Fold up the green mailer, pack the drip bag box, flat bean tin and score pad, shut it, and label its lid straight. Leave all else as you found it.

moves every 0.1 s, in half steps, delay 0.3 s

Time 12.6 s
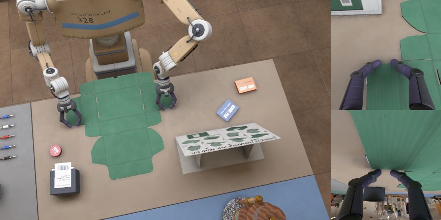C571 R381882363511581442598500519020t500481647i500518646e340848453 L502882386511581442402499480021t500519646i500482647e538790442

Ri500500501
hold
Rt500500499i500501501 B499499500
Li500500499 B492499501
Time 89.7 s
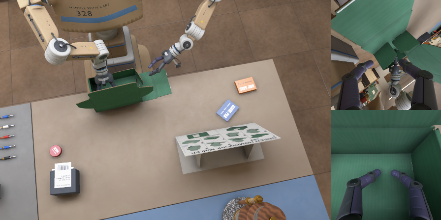C571 R425882399513580441402501480024t500480646i500520646e384791415 L482868433425549456514446417059t500538646i500462647e557798500

L497552555513438534500
L493552548512438532500
L491550540511440531500
L486546524510444529500
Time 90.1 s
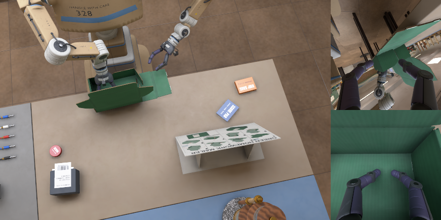C571 R425882399513580441402501480024t500480646i500520646e384791415 L485877444439537430559463428059t500538646i500462647e556803510

L482544508512446528500
Ri500498502 L480540489511448526500
L483534471510452522500
L496514454505472509500
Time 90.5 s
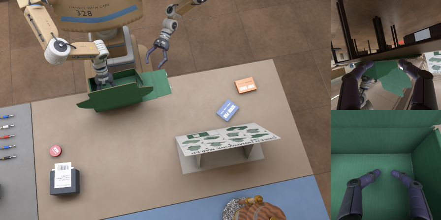C571 R425882399513579441402501480024t500480646i500520646e384791415 L484887451464533413589485457059t500538646i500462647e545821518

L509496444501490495500
L512474465496506477500
L511456487493516465500
Ri500499501 L512456477494516466500e534474478
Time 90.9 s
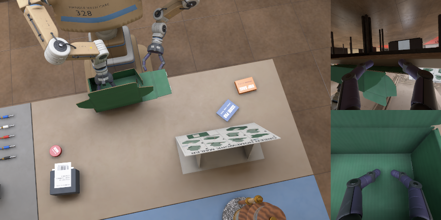C571 R425882399513579441402501480024t500479646i500519647e384791415 L483893443484534407598498482059t500538646i500462647e532833521

L511464455494512474500t500501500
Rt500498501 L504458463494516478500
L496448481496522477500
L490446487492528475500
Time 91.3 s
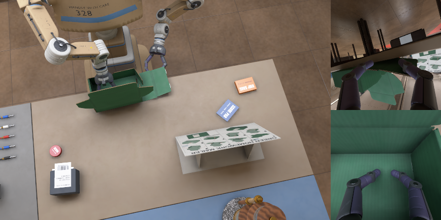C571 R425882399512579441402500480024t500479646i500520647e384791415 L486885437483534408593475474059t500538646i500462647e537829517

L489448481488534472500
L486452476486536471500
L479454473484538472500
L473458469481540472500
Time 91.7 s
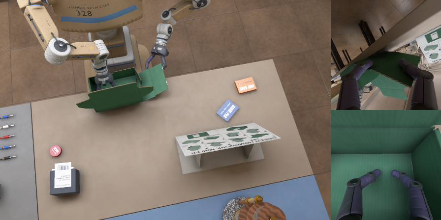C571 R425882399513579441402501480024t500480646i500520647e384791415 L484873432471533410578454458062t500539646i500460647e546820511

L467462468479538473500i500503500
L464470463475538473500
Rt500497500 L460476459470540469500i500503500
L460486456465538460500i500503500
